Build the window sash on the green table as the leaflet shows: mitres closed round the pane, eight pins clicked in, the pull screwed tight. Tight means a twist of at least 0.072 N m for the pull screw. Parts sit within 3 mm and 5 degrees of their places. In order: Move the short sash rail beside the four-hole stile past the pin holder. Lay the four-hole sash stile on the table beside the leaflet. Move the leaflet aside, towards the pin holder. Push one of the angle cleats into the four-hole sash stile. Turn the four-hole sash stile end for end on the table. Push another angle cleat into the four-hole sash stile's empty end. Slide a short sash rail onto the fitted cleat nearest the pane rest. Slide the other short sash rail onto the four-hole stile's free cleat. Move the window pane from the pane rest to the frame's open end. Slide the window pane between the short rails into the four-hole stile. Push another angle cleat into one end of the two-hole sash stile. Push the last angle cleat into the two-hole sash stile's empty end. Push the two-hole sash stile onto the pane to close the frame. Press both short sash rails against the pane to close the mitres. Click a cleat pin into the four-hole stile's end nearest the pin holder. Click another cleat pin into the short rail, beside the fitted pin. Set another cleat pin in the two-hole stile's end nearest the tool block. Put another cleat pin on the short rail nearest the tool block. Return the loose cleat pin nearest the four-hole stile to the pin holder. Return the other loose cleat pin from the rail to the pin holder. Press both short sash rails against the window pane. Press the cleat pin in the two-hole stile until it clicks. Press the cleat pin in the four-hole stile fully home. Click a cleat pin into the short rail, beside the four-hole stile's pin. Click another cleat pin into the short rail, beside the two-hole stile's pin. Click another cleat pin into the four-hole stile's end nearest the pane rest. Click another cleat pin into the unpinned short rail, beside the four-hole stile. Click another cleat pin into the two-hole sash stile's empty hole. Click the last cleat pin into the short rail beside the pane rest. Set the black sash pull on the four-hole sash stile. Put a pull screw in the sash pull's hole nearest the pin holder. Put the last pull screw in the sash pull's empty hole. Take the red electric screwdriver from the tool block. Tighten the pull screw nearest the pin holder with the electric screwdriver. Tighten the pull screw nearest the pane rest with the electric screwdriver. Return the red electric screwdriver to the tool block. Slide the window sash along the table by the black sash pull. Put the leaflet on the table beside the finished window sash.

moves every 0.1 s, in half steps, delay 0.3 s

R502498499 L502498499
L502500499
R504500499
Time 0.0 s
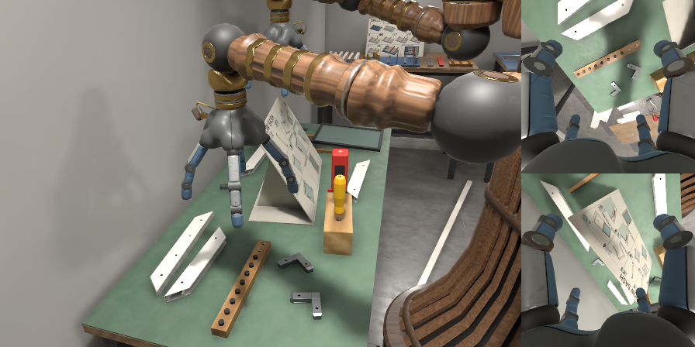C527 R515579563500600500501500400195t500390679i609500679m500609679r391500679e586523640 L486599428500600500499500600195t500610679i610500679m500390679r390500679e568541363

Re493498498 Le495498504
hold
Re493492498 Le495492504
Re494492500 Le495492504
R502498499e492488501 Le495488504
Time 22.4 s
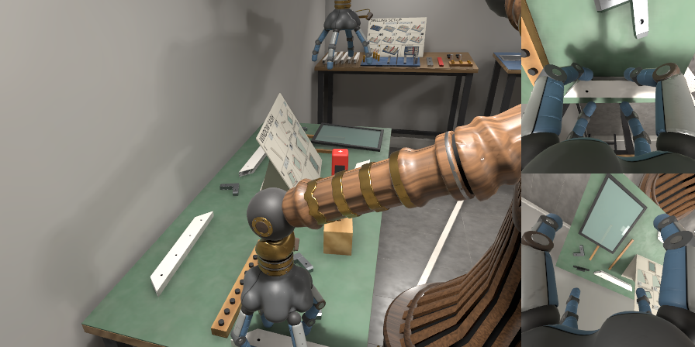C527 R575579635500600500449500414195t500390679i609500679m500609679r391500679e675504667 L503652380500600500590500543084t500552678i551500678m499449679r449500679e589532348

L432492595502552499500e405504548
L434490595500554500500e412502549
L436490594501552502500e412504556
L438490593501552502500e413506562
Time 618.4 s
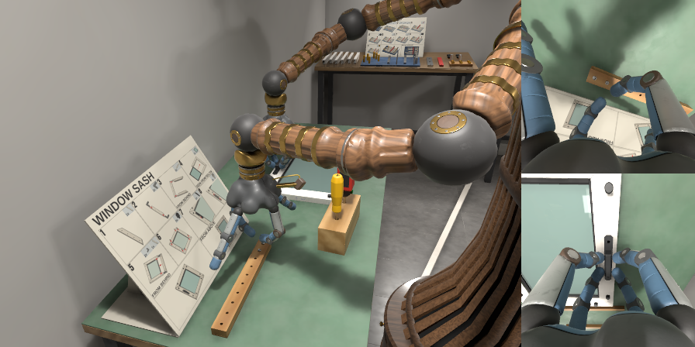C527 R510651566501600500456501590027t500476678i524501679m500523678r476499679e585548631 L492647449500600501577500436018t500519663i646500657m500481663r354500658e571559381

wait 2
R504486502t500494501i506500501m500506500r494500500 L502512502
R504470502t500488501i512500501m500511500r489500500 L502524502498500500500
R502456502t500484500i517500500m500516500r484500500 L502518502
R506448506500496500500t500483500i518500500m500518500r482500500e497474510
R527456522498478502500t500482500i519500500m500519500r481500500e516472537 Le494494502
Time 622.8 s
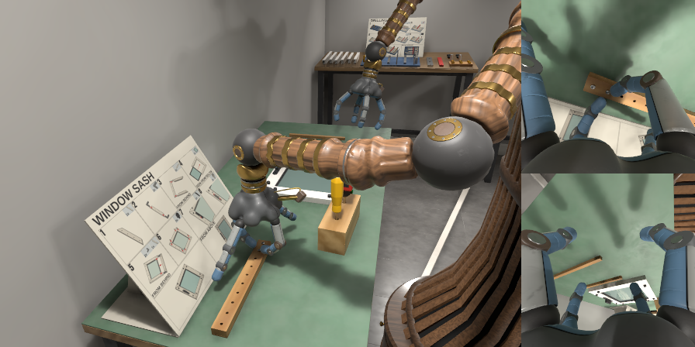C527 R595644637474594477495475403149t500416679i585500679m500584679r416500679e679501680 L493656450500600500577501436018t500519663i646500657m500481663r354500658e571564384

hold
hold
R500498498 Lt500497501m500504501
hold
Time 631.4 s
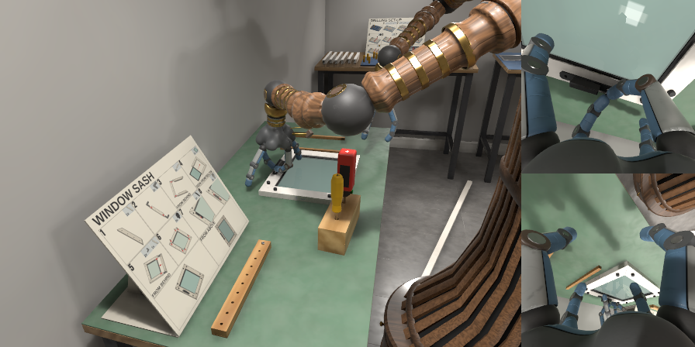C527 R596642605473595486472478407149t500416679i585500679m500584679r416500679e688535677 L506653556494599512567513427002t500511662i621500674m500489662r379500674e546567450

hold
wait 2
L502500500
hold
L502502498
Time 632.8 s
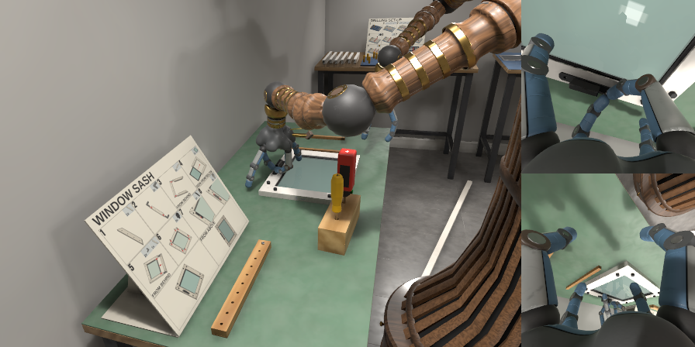C527 R596642605473595486472478407149t500416679i585500679m500584679r416500679e688535677 L506654556494599512567513427002t500511662i621500674m500489662r379500674e546567450

hold
hold
L500498498
L500500498
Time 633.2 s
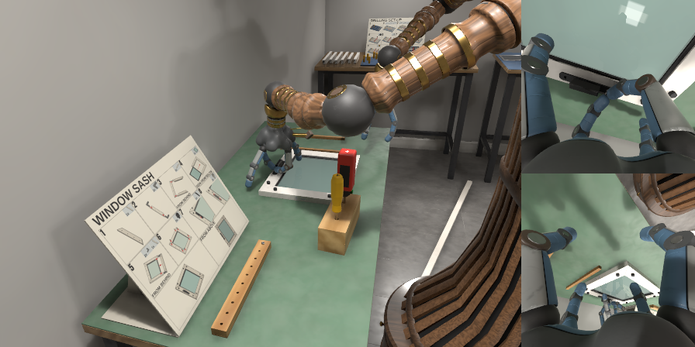C527 R596642605473595486472478407149t500416679i585500679m500584679r416500679e688535677 L506654556494599512567513427002t500511662i621500674m500489662r379500674e546567450

hold
L502502498
hold
L502502498
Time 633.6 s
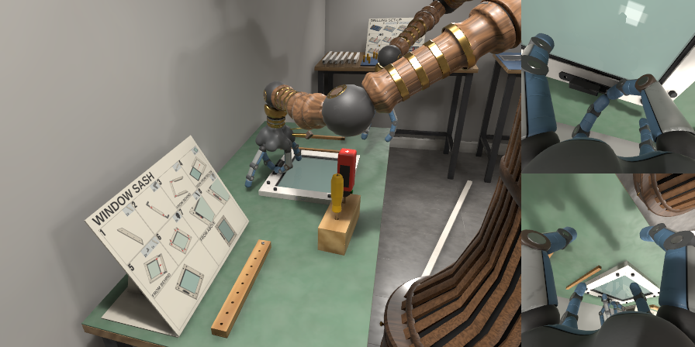C527 R596642605473595486472478407149t500416679i585500679m500584679r416500679e688535677 L506654556494599512567513427002t500511662i621500674m500489662r379500674e546567450

hold
hold
L502498498
L502496498
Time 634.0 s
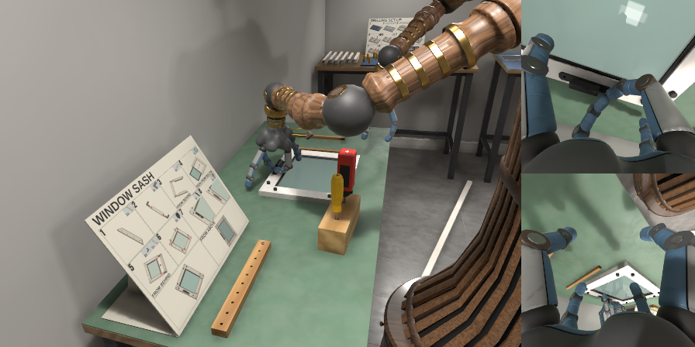C527 R596642605473595486472478407149t500416679i585500679m500584679r416500679e688535677 L506654556494599512567513427002t500511662i621500674m500489662r379500674e546568450

L500496498496500494500
L500496500493500488500e492482537
L500496500495500490500
hold
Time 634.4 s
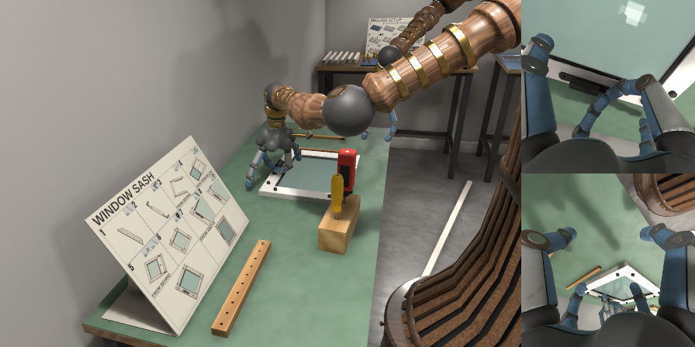C527 R596642605473595486472478407149t500416679i585500679m500584679r416500679e688535677 L506654556494599512567513427002t500511662i621500674m500489662r379500674e546568450

hold
hold
hold
hold
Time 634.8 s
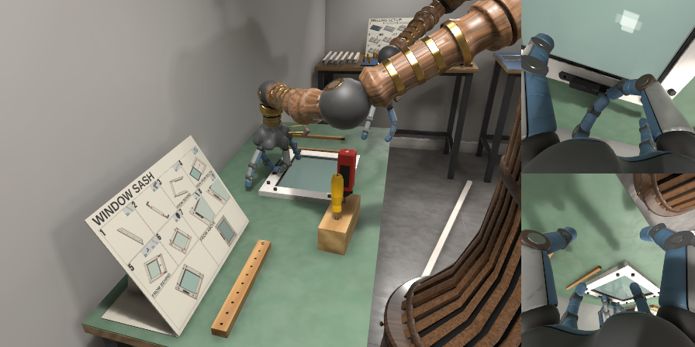C527 R596642605473595486472478407149t500416679i585500679m500584679r416500679e688535677 L506654556500600509567507426002t500511662i621500674m500489662r379500674e545565454

L504500498
hold
hold
hold
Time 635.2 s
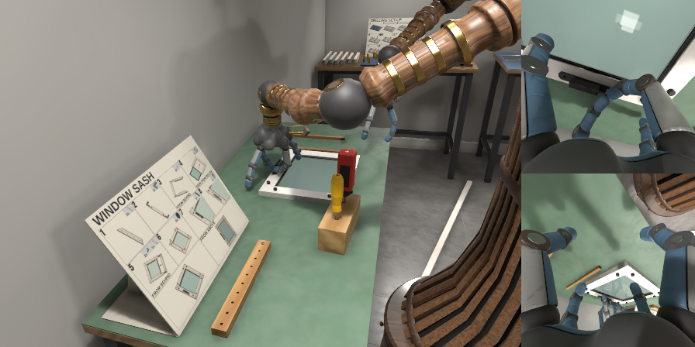C527 R596642605473595486472478407149t500416679i585500679m500584679r416500679e688535677 L506654556500600509567507426002t500511662i621500674m500489662r379500674e545565454

hold
hold
hold
L504498496
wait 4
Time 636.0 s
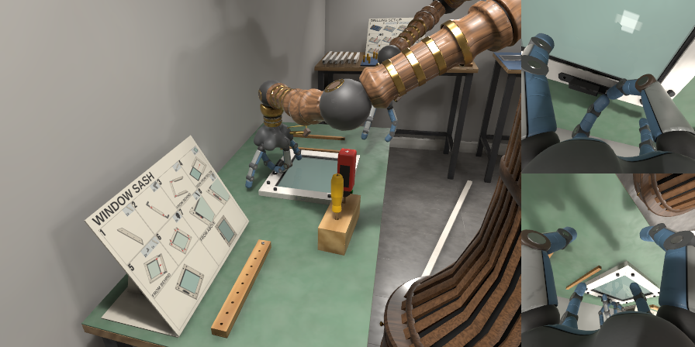C527 R596642605473595486472478407149t500416679i585500679m500584679r416500679e688535677 L506654555500600509567507426002t500511662i621500674m500489662r379500674e545565454

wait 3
L502500498
hold
hold
L502500500
Lt500497498m500504498
hold
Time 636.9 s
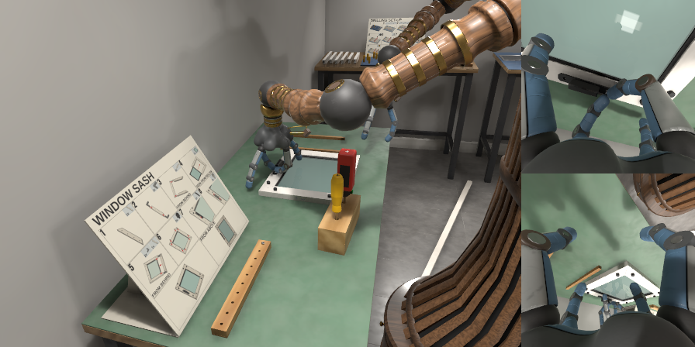C527 R596642605473595486472478407149t500416679i585500679m500584679r416500679e688535677 L506654555500600509567507426002t500511662i621500674m500489662r379500674e545566454

L500498498
hold
L502500496
hold
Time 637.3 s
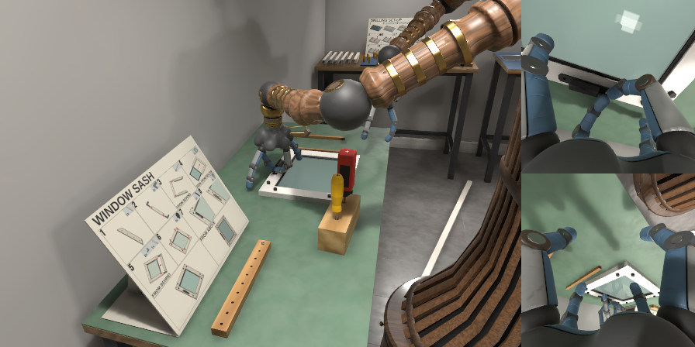C527 R596642605473595486472478407149t500416679i585500679m500584679r416500679e688535677 L506655556500600509567507426002t500511662i621500674m500489662r379500674e546566454

hold
hold
L502500498
hold
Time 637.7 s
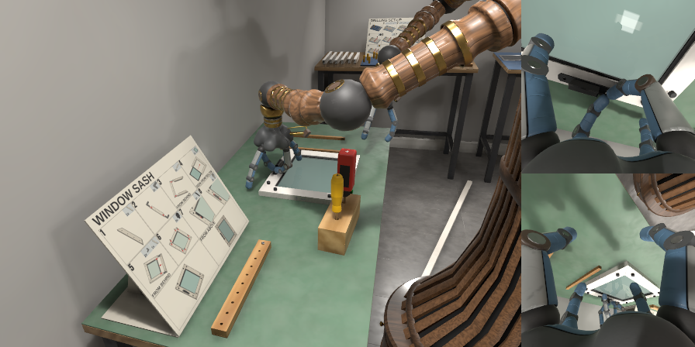C527 R596642605473595486472478407149t500416679i585500679m500584679r416500679e688535677 L506655556500600509567507426002t500511662i621500674m500489663r379500674e546566454

L502500498
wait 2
Lt500499499m500503498
Lt500501500m500501500
Lm500499500
Lt500502500m500498500
Lt500503500m500497500
Lt500503500m500496500
Lt500506500i510500494m500493500r490500494
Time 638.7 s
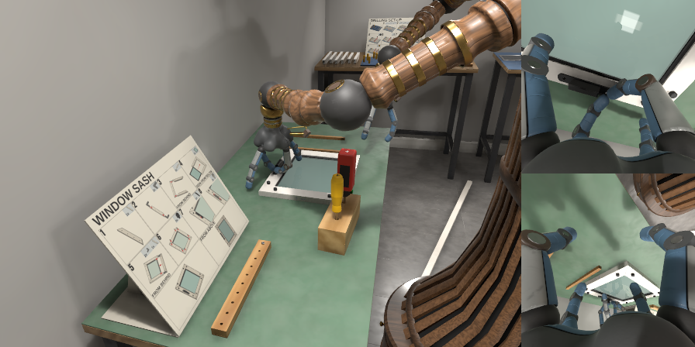C527 R596642605473595486472478407149t500416679i585500679m500584679r416500679e688535677 L506655556500600509567507426003t500511662i621500674m500489663r379500674e546566454

Lt500505501i515500491r485500491
Li515500491r485500490
Li511500492r488500492
Lt500501500i509500493r491500494
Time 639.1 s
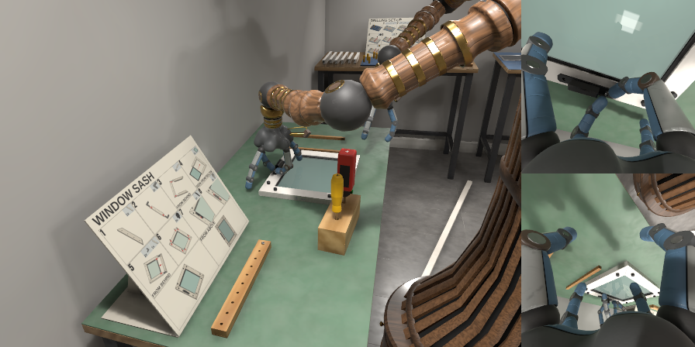C527 R596642605473595486472478407149t500416679i585500679m500584679r416500679e688535677 L506655556500600509567507426014t500517662i626500671m500483662r375500672e546566454

Li508500494r494500496
L500492498i505500497r494500496
L502484498i504500497
L502474498
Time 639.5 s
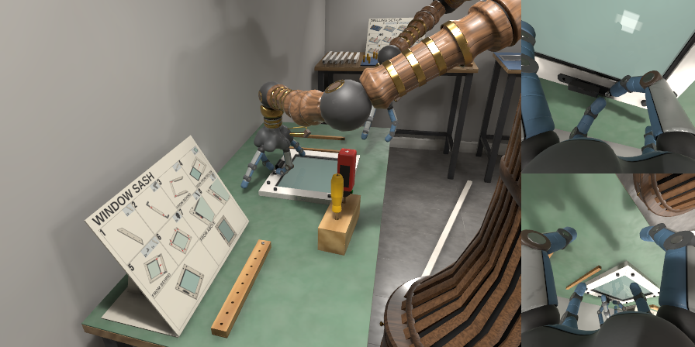C527 R596642605473595486472478407149t500416679i585500679m500584679r416500679e688535677 L506655556500600509567507426019t500519663i641500661m500481663r359500661e546566454

L502464498
L502468496i502500498r499500499
hold
L502496498
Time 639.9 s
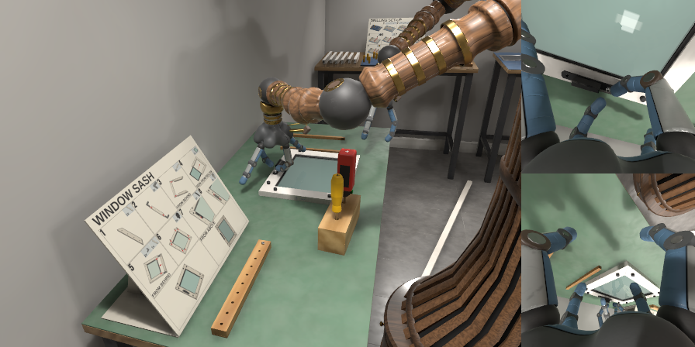C527 R596642605473595486472478407149t500416679i585500679m500584679r416500679e688535677 L506651556500600509567507426019t500519663i644500659m500481663r355500659e545565453

Lr498500498
hold
hold
L501476490498498500500
L500454476e489478481
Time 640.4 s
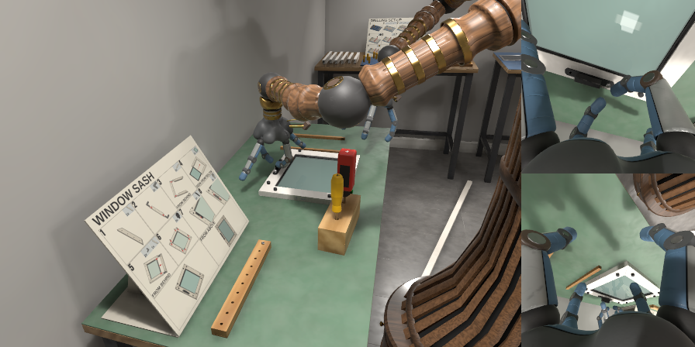C527 R596642605473595486472478407149t500416679i585500679m500584679r416500679e688535677 L506648556500600509567507426019t500519663i644500660m500481663r356500659e544564453

L495442446r497500497e487474453
L493440418498498500500e493478428
L490440400498496498500e499478418
L489442392498496498500e503478416
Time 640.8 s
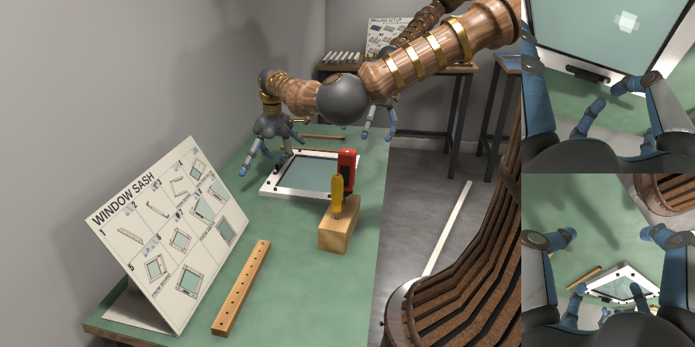C527 R596642605473595486472478407149t500416679i585500679m500584679r416500679e688535677 L506642552499600508568506427019t500519663i644500660m500481663r356500660e543561450

L489450386496496498500e509480413
L491462382496494498500e515482413
L490474380496494498500e521486415
L488486376496496498500e527492418
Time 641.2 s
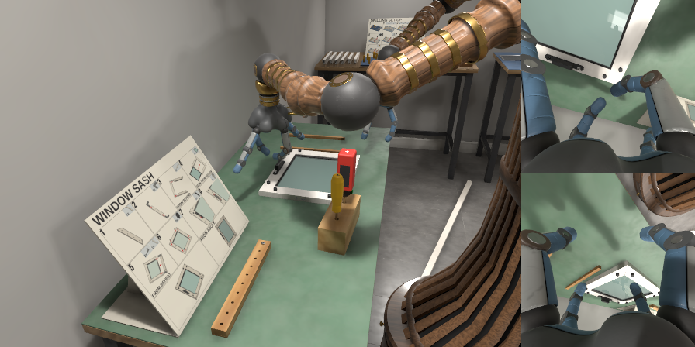C527 R596642605473595486472478407149t500416679i585500679m500584679r416500679e688535677 L503629530498600507570506429019t500519663i644500660m500481663r356500660e543557431

L488500375496496496500e533498422
L488512376496496498500e537500425
L489528382496496498500e540504433
L489540384496496498500e540508441
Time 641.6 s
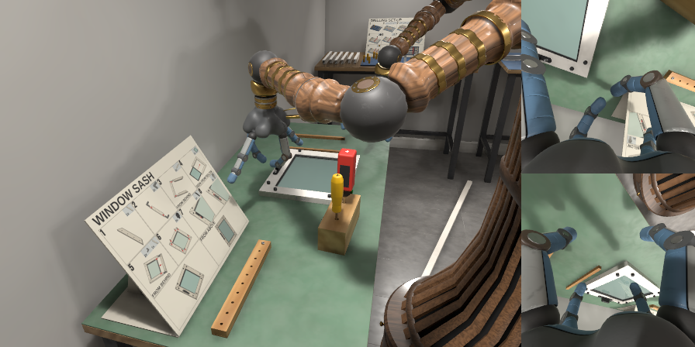C527 R596642605473595486472478407149t500416679i585500679m500584679r416500679e688535677 L501624504499600505572504431019t500519663i644500660m500481663r356500660e548554410

L489554390496496500500e541514449
L490564398496496500500e540520459
L492566408496496500500e534520470
L493564420496496500500e531518476
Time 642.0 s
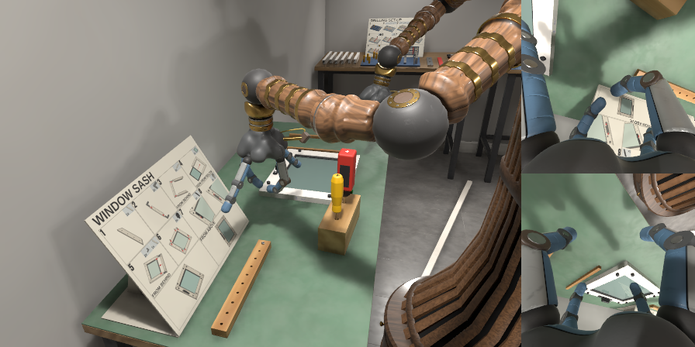C527 R596642605473595486472478407149t500416679i585500679m500584679r416500679e688535677 L498632478500600502574502433019t500519663i644500660m500481663r356500660e558555393

L497554446
L498542472
L501524488
hold
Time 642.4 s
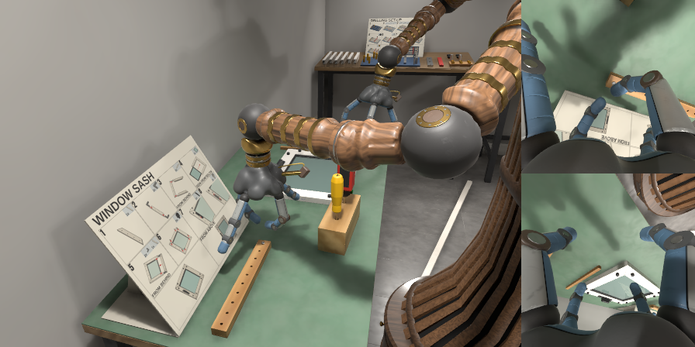C527 R596642605473595486472478407149t500416679i585500679m500584679r416500679e688535677 L496646459500600500576500435019t500519663i644500660m500481663r356500660e567559385

hold
hold
L502498500500498500500
hold
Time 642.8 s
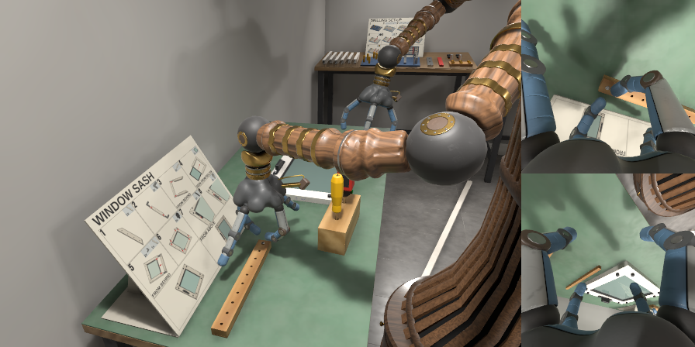C527 R596642605473595486472478407149t500416679i585500679m500584679r416500679e688535677 L495651457500600500576500435019t500519663i644500660m500481663r356500660e569562385

hold
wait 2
L502498500
hold
hold
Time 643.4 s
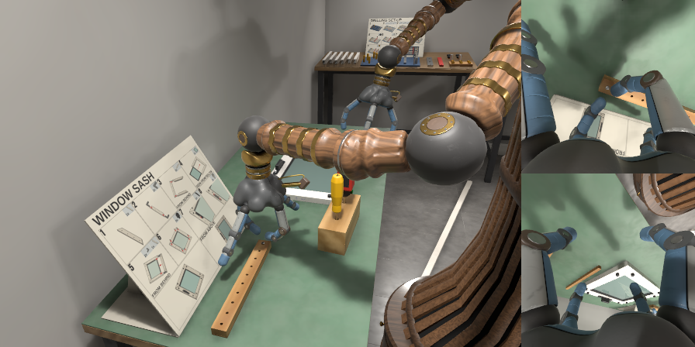C527 R596642605473595486472478407149t500416679i585500679m500584679r416500679e688535677 L496651457500600500577500436019t500519663i644500660m500481663r356500660e569562385

L500512502
L498524502500502500500
L498526500
L500522500
L502518500
L502514498
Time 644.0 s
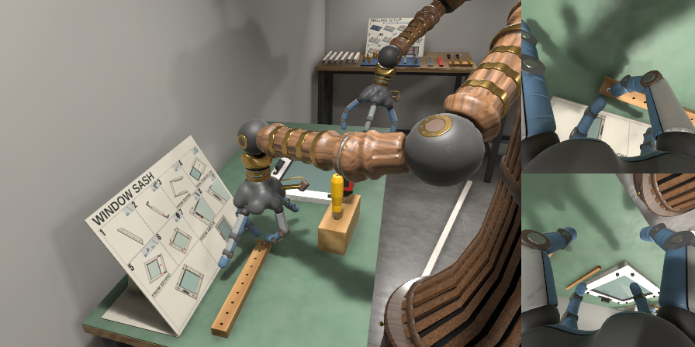C527 R596642605473595486472478407149t500416679i585500679m500584679r416500679e688535677 L495654457500600500576500436019t500519663i644500660m500481663r356500660e569563386

hold
L504506500
Lt500501502
Lt500501501i502500498r498500498
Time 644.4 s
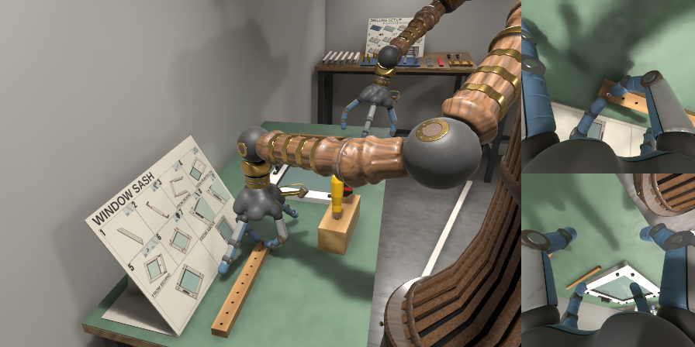C527 R596642605473595486472478407149t500416679i585500679m500584679r416500679e688535677 L495657457500600500576500435018t500519662i644500660m500481662r356500660e569565387

Lt500499500i500500499m500502499r499500499
Lt500498499i496500503m500504498r504500503
Li494500505r506500505
Li495500504r506500505
L502502498i497500502r504500503
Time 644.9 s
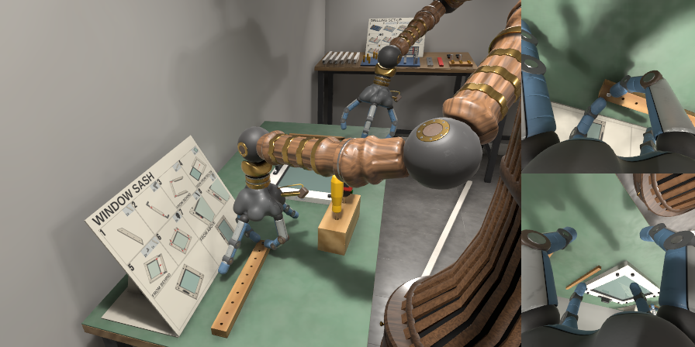C527 R596642605473595486472478407149t500416679i585500679m500584679r416500679e688535677 L495658457500600500576500435018t500518661i643500660m500481661r357500661e569565387

Li498500501
L502500500i499500500r502500501
L502494500r501500501
L502488500r503500502
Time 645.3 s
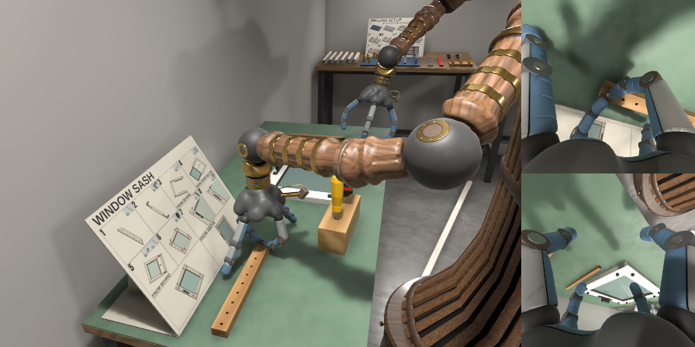C527 R596642605473595486472478407149t500416679i585500679m500584679r416500679e688535677 L495658457500600500576500435012t500516660i633500668m500485659r365500667e569565387

L502484498m500501500r504500502
L502482498r502500501e496488496
L502480498t500498502i520500485m500501503r484500487e494486496
L502482500
